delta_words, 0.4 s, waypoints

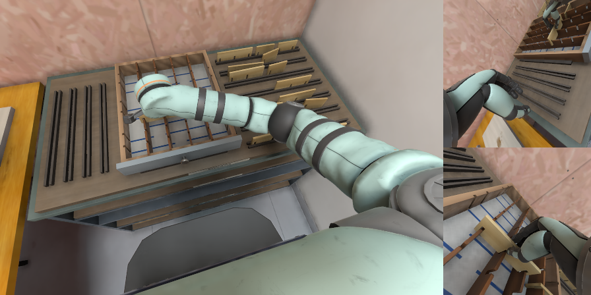R -164 488 372, -1 100 6, -30 -6 95, 1, tips 13 32 104, 19 45 106, 4 45 105. L -468 360 159, 1 100 0, -16 0 -99, 25, tips 13 -20 104, 18 -58 105, 3 -58 105. Base. Camera 588, 3 89 45, 100 -4 0

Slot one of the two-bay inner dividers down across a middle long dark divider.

R right 1 down 7 away 1 cw 1 close 1t502517493i498489496m501493497 L right 0 tipaway 0 open 1t500500500i500500500m500500500 B500500500
